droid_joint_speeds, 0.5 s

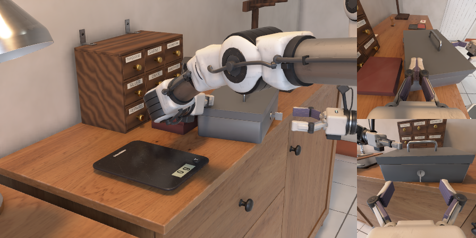R joints 93 38 117 123 -103 -22, 501 -342 35, 95 30 0, 30 -95 0, 96. L joints 87 -21 31 89 -63 59, 681 -205 97, 2 -97 -25, -100 -2 -1, 0. Torso joints 658. Camera 147 761 468, 51 -78 -36, -84 -54 -2

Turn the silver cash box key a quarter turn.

[0.01, -0.16, -0.04, 0.30, -0.08, 0.10, 0.61, 0.02, 0.00, 0.02, 0.01, 0.00, -0.01, 0.99, 0.000]
